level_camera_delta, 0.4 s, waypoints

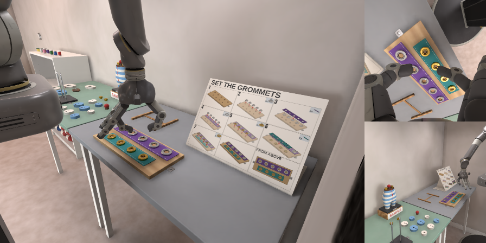R -137 300 586, 1 100 0, -98 1 -17, 47, tips 0 -36 158, 30 120 161, 0 34 160, -30 125 157. Camera 435, 1 41 91, 100 -1 0

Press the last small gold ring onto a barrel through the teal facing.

R500490500500500501501t500500500i500505495m500500500r500500501
